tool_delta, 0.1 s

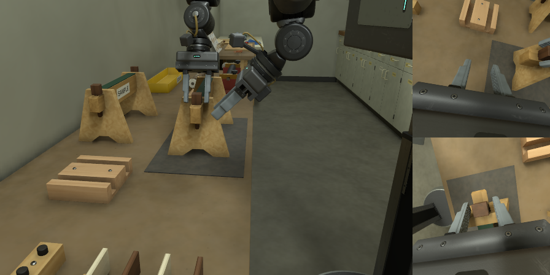R -27 221 880, -5 93 -36, -99 -1 11, 44. L 28 208 722, -70 71 9, 13 0 99, 40. Camera 395, 0 35 94, 100 0 0

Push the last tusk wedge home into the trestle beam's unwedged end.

R500499498500500500500 L500500499500500500500
